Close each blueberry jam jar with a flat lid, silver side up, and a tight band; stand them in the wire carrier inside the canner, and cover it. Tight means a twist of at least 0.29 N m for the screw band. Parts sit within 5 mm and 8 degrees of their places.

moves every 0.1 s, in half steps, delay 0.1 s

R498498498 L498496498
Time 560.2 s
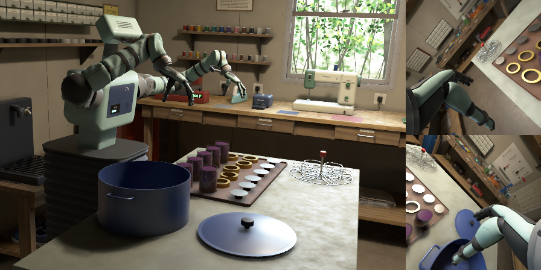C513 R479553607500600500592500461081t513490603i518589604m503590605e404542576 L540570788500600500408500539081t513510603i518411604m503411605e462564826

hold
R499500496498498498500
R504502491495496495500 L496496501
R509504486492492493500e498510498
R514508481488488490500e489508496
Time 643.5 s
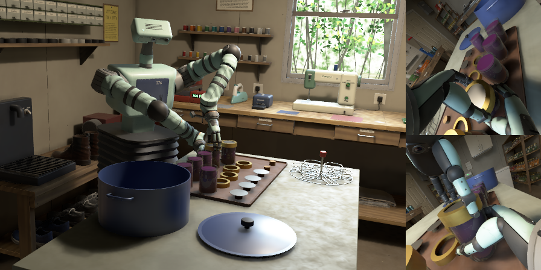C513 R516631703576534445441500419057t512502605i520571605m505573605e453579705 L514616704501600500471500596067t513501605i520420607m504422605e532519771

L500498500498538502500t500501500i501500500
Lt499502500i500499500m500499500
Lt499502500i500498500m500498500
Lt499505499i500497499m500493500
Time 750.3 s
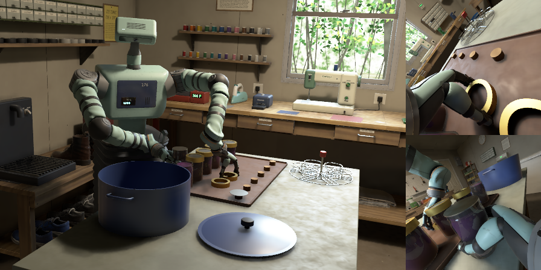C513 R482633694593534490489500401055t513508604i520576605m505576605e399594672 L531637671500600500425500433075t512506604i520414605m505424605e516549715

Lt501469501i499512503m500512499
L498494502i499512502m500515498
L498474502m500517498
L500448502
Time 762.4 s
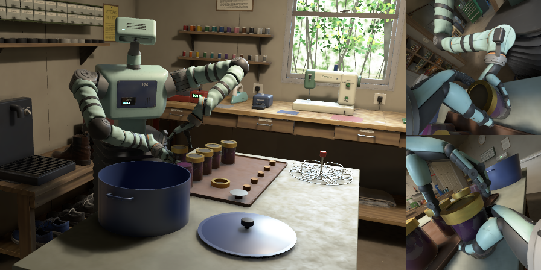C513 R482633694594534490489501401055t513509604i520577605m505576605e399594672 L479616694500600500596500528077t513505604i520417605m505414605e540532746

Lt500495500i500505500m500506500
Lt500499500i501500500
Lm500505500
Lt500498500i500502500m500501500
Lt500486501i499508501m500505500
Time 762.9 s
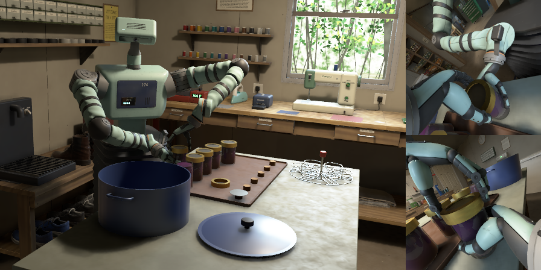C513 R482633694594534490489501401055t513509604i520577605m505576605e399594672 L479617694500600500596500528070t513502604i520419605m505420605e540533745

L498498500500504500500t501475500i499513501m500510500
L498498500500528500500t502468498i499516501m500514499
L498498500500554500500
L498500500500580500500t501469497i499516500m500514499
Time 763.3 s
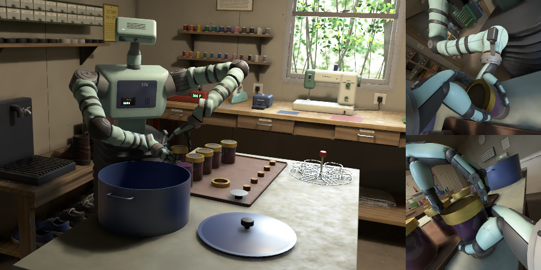C513 R482633694594534490489501401055t513509604i520577605m505576605e399594672 L479617694500600500599500513066t513500605i520421605m505421605e540535744

L496500501500598498500e463520434
L496500501500606500500
L496500501500608500500
L496498501500608498500
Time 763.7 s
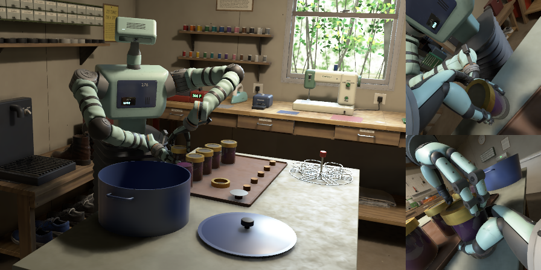C513 R482633694594534490489501401055t513509604i520577605m505576605e399594672 L479617694499600500582501442066t513499605i520421605m505421605e534539733

L496498501500606498500
L496500501500608498500e422474443
L496498501500608498500
L497498503499606496500
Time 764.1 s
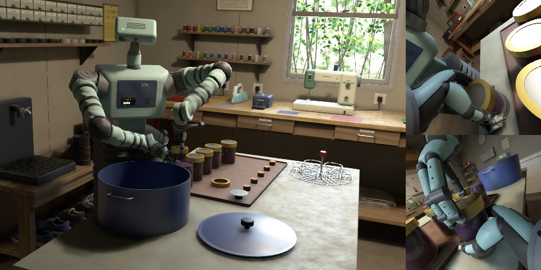C513 R482633694594534490489501401055t513508604i520577605m505576605e399594672 L479617694499600500513500401066t514499605i521421605m505421605e519536719

L498500502499608496500
L498500502500608498500
L498498502500608498500t499470497
L498498502500608498500
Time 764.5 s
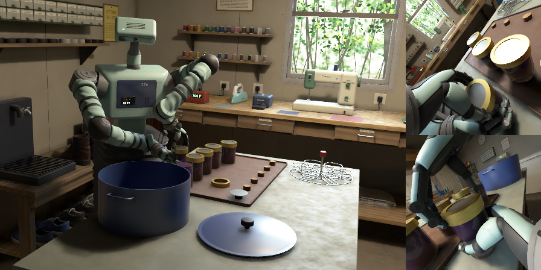C513 R482633694594534490489501401055t513508604i520577605m505576605e399594672 L479618694500600500436500423066t514499605i521421605m505421605e505529713

L500498502500608500500
L500498502498608500500
L500498502498608500500
Rt501529494i500487500 L498498502500608500500
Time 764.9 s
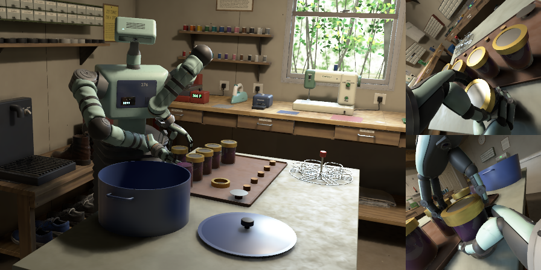C513 R482633694594534490489501401055t513508604i520577605m505576605e399594672 L479618694500600500400500495066t513499605i521421605m505421605e497520714

L498498502500606500500
L498498502500590500500
L498498502498568500500
L498498502498540500500t496470497
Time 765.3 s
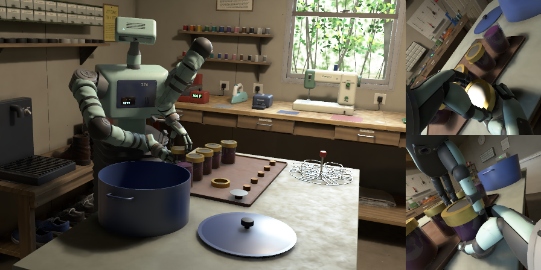C513 R482633694593534490489500401055t513509604i520576605m505576605e399594672 L479618694500600500422500562065t517499605i519421605m504422605e497512718

Lt492470497
Lt488470497m503513499
hold
Rt500522497i500491501m500488499 Lt496479499i501512501m501510499
Rt500508500i500497501m500496500 Lt497492500i500504500m501503500
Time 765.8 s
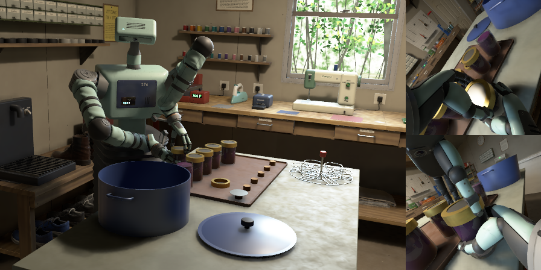C513 R482633694593534488488500401055t514508604i520576605m505576605e399595672 L479618694500600499428500570065t519499605i519421605m504422605e498511719

Rt500499500i500501500m500501500 Lt501500500i500499500m500499500
Rt500499500m500501500 Lt500501500i500499500m500499500
Rt500499500i500501500m500502500 Lt500502500i500498500m500498500
Rt500499500i500501500m500502500 Lt499502500i500498500m500498500
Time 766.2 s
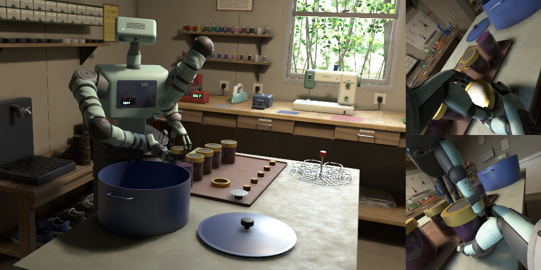C513 R482633694593534489489500401060t514506604i520578605m505578605e399595672 L479618694500600499429500570069t520501604i519419605m503420605e498511719

Rt500494500i500505500m500505500 Lt498506500i500495500m500495500
Rt499486499i500510499m500510500 Lt496509499i500494500m501492500
Rt499485499m500509500 Lt495507499i501496500m502494500
Ri500504500 Lt495503499i501498500
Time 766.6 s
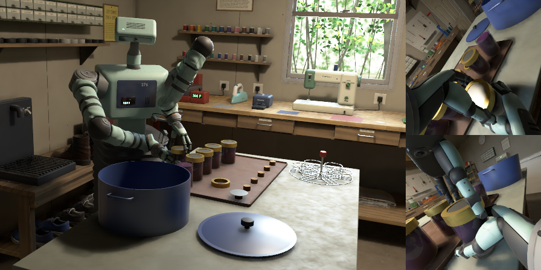C513 R482633694593534490489500401077t513497604i520586604m505586605e399594672 L479618694500600499429500571081t518508604i519412605m503413605e498511719

Rt500497499i500502500
Ri500500501 Lt498500500
Rm501499500 Lt499500500
hold
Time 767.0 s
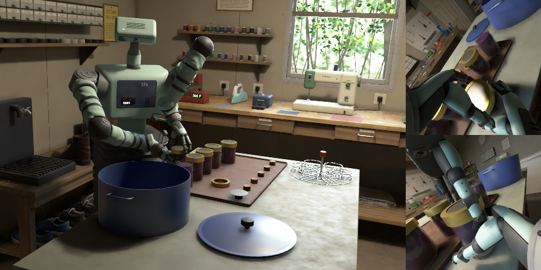C513 R482633694593534490489500401081t513491603i520590604m505589605e399594672 L479618694500600499429500571081t514510603i520412605m505412605e498511719

hold
hold
Ri500501500
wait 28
Ri499500499
hold
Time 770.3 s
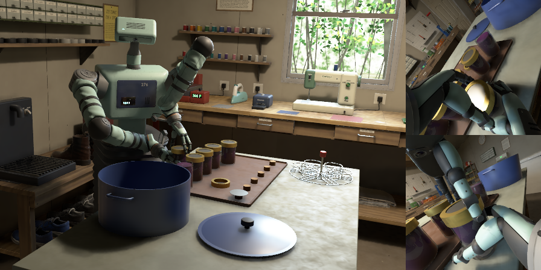C513 R482633694593534490489500401081t513491603i520589604m506588605e399594672 L479618694500600499429500571081t513509604i520412605m505412605e498511719

Ri500501500
Ri501500501
hold
R496498501 L498494502
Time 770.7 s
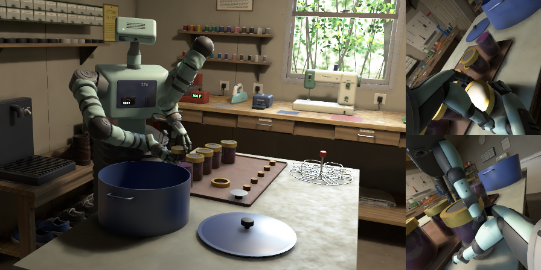C513 R482633694593534490489500401081t513491603i520590604m506588605e399594672 L479618694500600499429500571081t513509604i520412605m505412605e498511719

R476498503 L498474500
R452496506 L502448500
R430494509 L511422494500496500500
R424486510 L526412480502492500500t499497501i500503501m501503500
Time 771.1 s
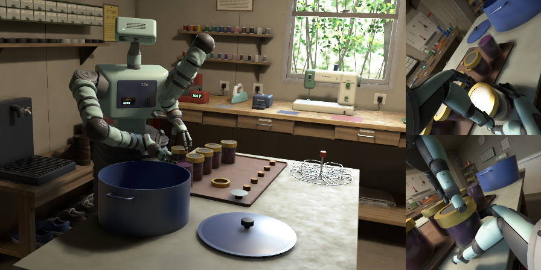C513 R476633695593534490489501401081t513491603i520588605m506588605e395595670 L479612694500600499429500571081t513509603i520412605m505412605e499506723

R444450508 L556440457502484500500t499493502i500502501m500502500
R472412504 L586478436500476500500t500486503i500505502m500505501e553516519
R496390493 L599508427500474500500t500498501i500501500m500501500e567552496
R514388479498498500500 L603526426500472498500t500493501i500503501m500504500e560564483
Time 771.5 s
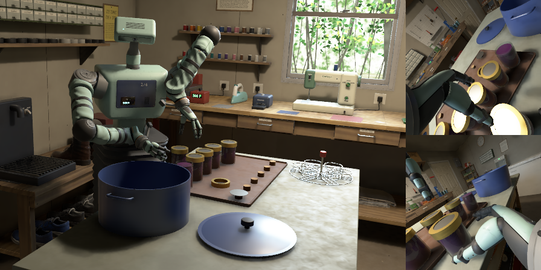C513 R464622696593534490490501401081t513491603i520588605m506588605e385595667 L491600685499600500421500562076t513503605i520415606m505414605e508501734

R531418446498494498500 L601530427498472498500t500488501i500505501m500507500e550574477
R545456416500490498500 L597530430498472498500t500505499i500499500m500499500
R550488403500488498500 L598530431498472498500i500498499
R548510403500488500500 L597530430497472497500
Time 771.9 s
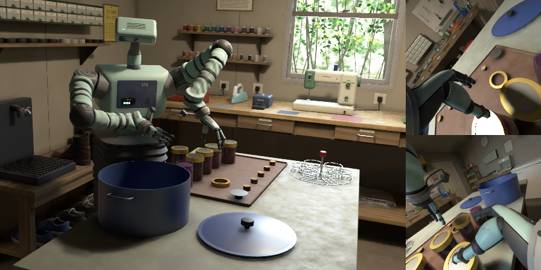C513 R471605684594534494494500400081t513491603i520588605m506588605e385576658 L514606668499600501410499544063t513495607i520419607m505420606e519515730

R541516417500490500500 L597532428497472497500
R529512438500492500500 L595534428498474498500
R514506468 L586548436498476498500
R502500491 L572562447497480497500
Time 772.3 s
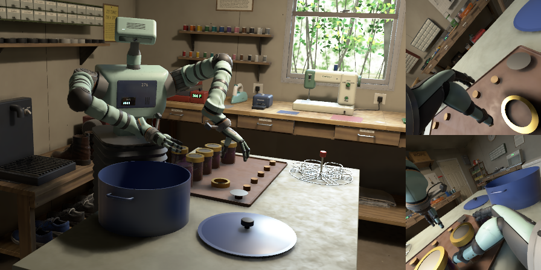C513 R481608666594533502502500400081t513491603i520588605m506588605e385562655 L536614652499600501403499523078t513506605i520416605m505415606e519530721

L544566468497488497500
L518562488
L503538497
hold
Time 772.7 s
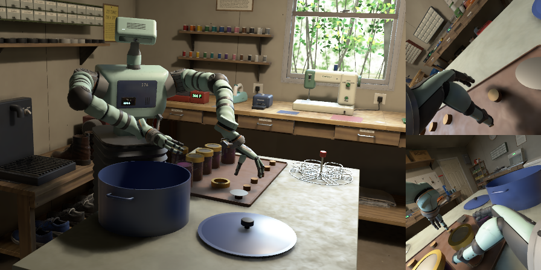C513 R481609665594534502502500400081t513491603i520588605m506588605e385562655 L547628644499600501401499513078t513506605i520415605m505415606e515550714

hold
hold
L497498503500498500500
hold
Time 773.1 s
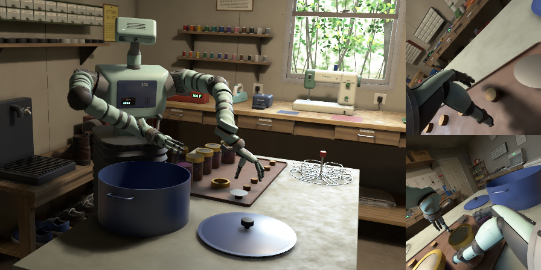C513 R481609665594534502502500400081t513491603i520588605m506588605e385562655 L547629643500600500401500514078t513506605i520415605m505415606e515551714

hold
L499496504
hold
B502497500
B510489500
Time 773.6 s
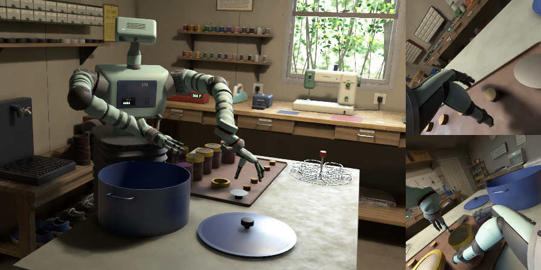C513 R481609665594534502502500400081t513491603i520588605m506588605e385562655 L547629643500600500401500513078t513506605i520415605m505415606e515552714

B520479501
B529470501
B533464501
B532465501
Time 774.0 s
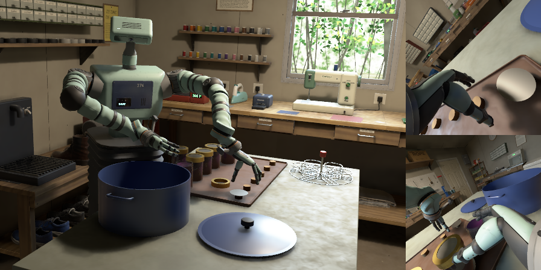C513 R476609652594534502502500400081t513491603i520588605m506588605e380562644 L542629630500600500401500513078t513506605i520415605m505415606e510552703

B527471501
B518481501
hold
hold
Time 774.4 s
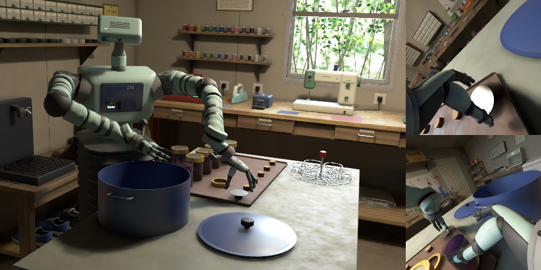C513 R470609637594534503502501400081t513491603i520588605m506588605e374562628 L536630616500600501401500512078t513506605i520415605m505415606e504551688

R505494511
hold
R496502491500500500500
R496500493
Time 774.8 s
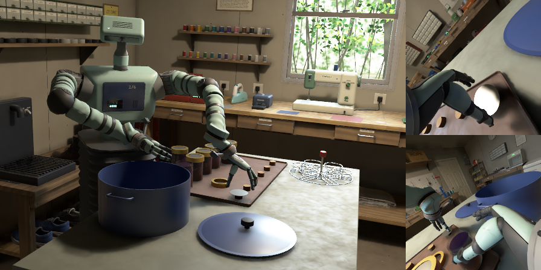C513 R471609639594534502502500400081t513491603i520588605m506588605e374562628 L537629618500600500401500512078t513506605i520415605m505415606e504551687

hold
hold
hold
hold
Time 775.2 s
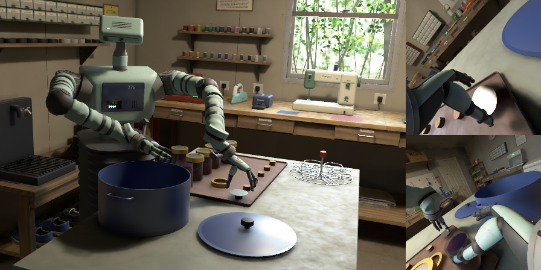C513 R471609638594534502503500400081t513491603i520588605m506588605e374561628 L537629617500600500401500512078t513506605i520415605m505415606e504551687

hold
hold
hold
hold
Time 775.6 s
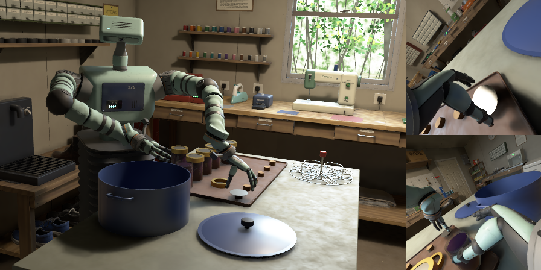C513 R471609638594534502503500400081t513491603i520588605m506588605e374562628 L537630617500600500401500512078t513506605i520415605m505415606e504552687

hold
hold
hold
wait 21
R498516502 L497496503
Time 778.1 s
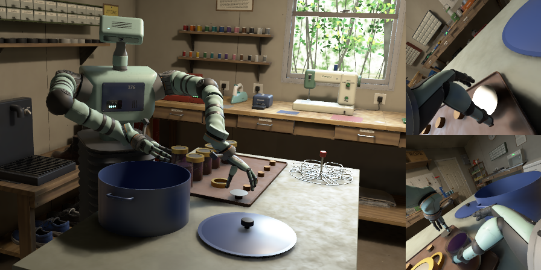C513 R471609638594534502503500400081t513491603i520588605m506588605e374562628 L537629617500600500401500512078t513506605i520415605m505415606e504552687

R498536502 L494494501
R497556503 L494494501500502500500
R496570501 L497496503
R496568501
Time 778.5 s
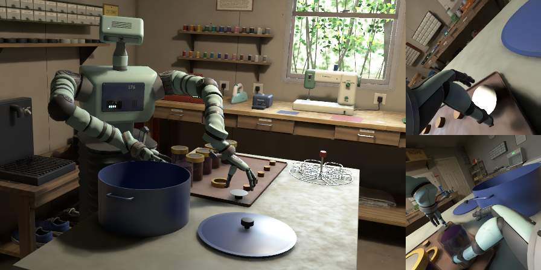C513 R471619638594534502503500400081t513491603i520588605m506588605e375567629 L536629617500600500401500513078t513506605i520415605m505415606e504551687

R497556503
R497538505
R497520503
R498508500
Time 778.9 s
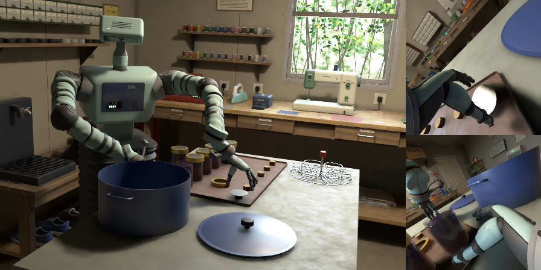C513 R470630639594534502503500400081t513491603i520588605m506588605e377576632 L536629617500600500401500513078t513506605i520415605m505415606e504551687

hold
hold
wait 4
L499494504
hold
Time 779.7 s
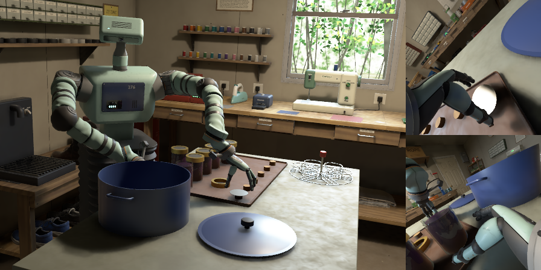C513 R470631638594534502503500400081t513491603i520588605m506588605e377577632 L536629617500600500401500513078t513506605i520415605m505415606e504551687

hold
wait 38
L498498502
L498510502
L498522502
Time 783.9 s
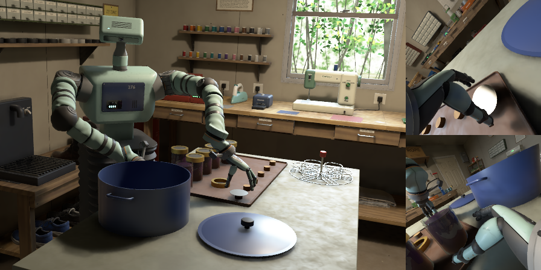C513 R470631638594534502503500400081t513491603i520588605m506588605e377577632 L536629617500600500401500513078t513506605i520415605m505415606e504551687

R498498502 L498522502
L498516502t500498500i500503500m500502500
L499506504t500496500i500505500m500504500
Lt500496500i500505500m500504500
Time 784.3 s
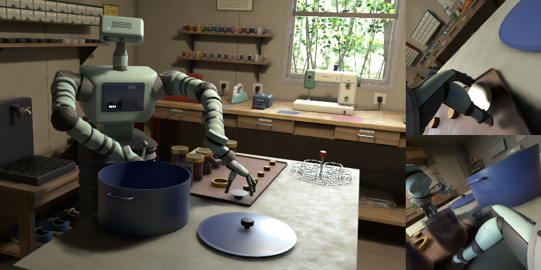C513 R470631639594534502503500400081t513491603i520588605m506588605e377577632 L536634617500600500401500513076t513505605i520417605m505416606e503556687

Lt500496500i500504500m500504500
Lt500496500i500504500m500504500
Lm500505500
Lt500501500i500499500m500500499
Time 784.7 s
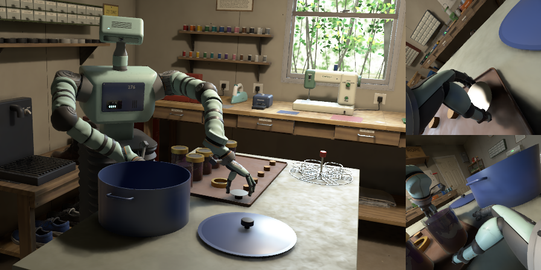C513 R470631639594534502503500400081t513491603i520588605m506588605e377577632 L536634617500600500401500513065t513499605i520423605m505421606e503556687

Lt500497500i500502500m500501500
R502496502 L498494502m500501500
R521496502 L497474503t500496500
R542498503 L493452506t500497500i500502500m500502500
R552498505 L476434513i500503500
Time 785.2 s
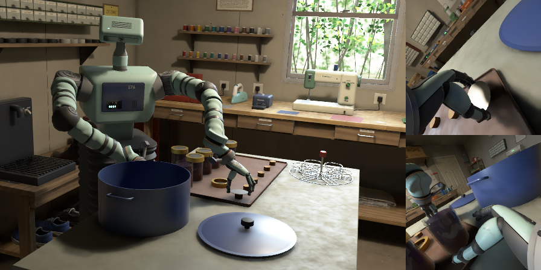C513 R472631639594534502503500400081t513491603i520588605m506588605e379577633 L536632617500600500401500513061t513498605i520424605m505423605e504554687

R556496504 L454422522500498500500t500497500m500502500
R554494503 L428430534500496500500
R544496503 L406446545t500496500
R523496503 L396456547502496500500i500503500
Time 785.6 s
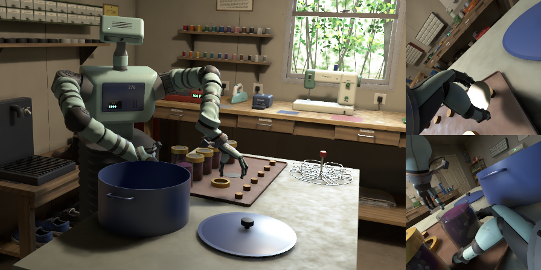C513 R485631639594534502503500400081t513491603i520588605m506588605e388578637 L527618621500600499401500512060t513497605i520425605m505425605e505537690

L392464548
L392468548502496502500t501498500
L394468548502496502500i499502500
Ri500499500 L409472543502496502500t501499500
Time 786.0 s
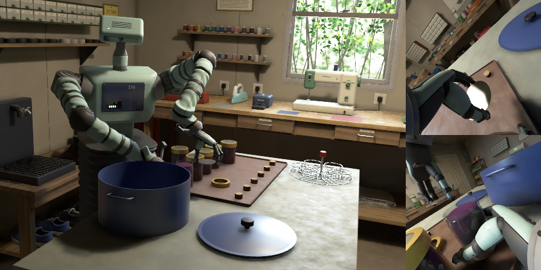C513 R488631639594534502503500400081t513491603i520589604m506588605e391578638 L504610631501600499400501510060t512497605i520425605m505425605e500523692

L428478534502496502500
L450486523m500499500
L470490513t500499500i500501500
L485494507
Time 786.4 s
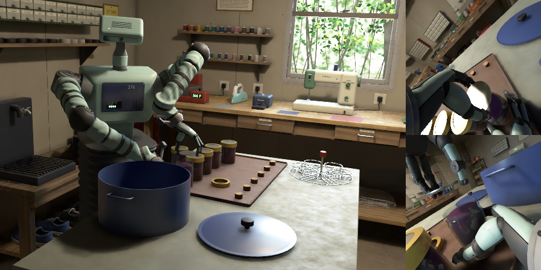C513 R488631639594534502503500400081t513491603i520588605m506588605e391578638 L488606639501600499400501507060t513498604i520425605m505425605e494517692

hold
hold
hold
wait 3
L500498500
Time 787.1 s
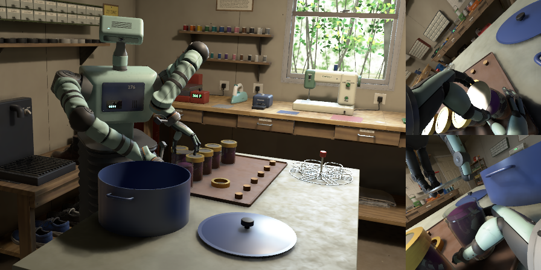C513 R488631639594534502503500400081t513491603i520588604m506588605e391578638 L486605639500600500400500507061t513498604i520425605m505424605e493516692

hold
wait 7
Lt499499500
hold
hold
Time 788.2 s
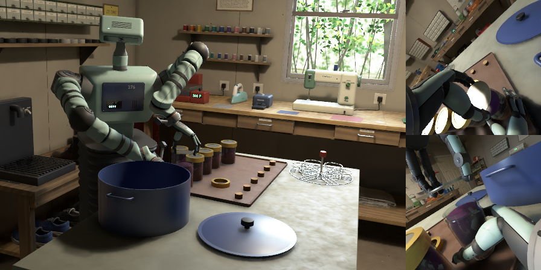C513 R488631639594534502503500400081t513491603i520588604m506588605e391578638 L486606639500600500400500507061t513498604i520425605m505424605e493516692

Lt500499500
hold
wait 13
Lt501499500
hold
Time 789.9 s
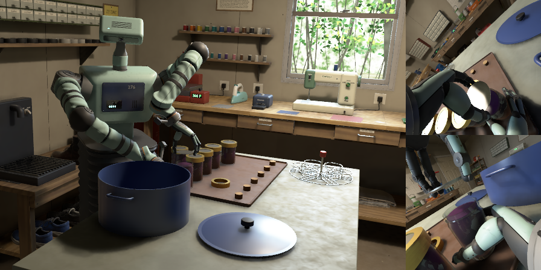C513 R488631639594534502503500400081t513491603i520588604m506588605e391578638 L486606639500600500400500507061t512498604i520425605m505424605e493516692

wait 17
Lt500499500
hold
hold
hold
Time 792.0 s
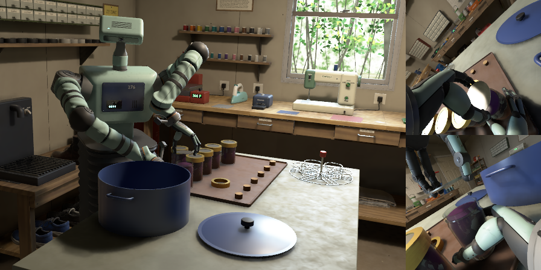C513 R488631639594534502503500400081t513491603i520588604m506588605e391578638 L486606639500600500400500507061t513498604i520425605m505424605e493516692

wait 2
L498516502
L499534504
L499536504
L498530502
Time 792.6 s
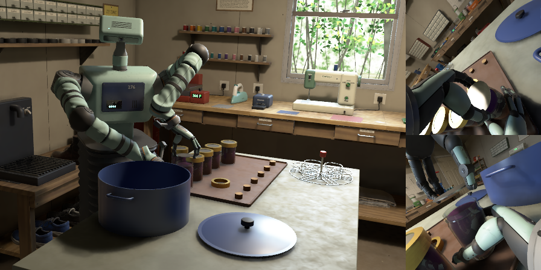C513 R488631639594534502503500400081t513491603i520588604m506588605e391578638 L486610639500600500400500507061t513498604i520425605m505424605e493519690

L498520502i500501500
L498510502t500501500i500499500
L498504502t500502500i500498500m500498500
Lt500503500i500498500m500497500
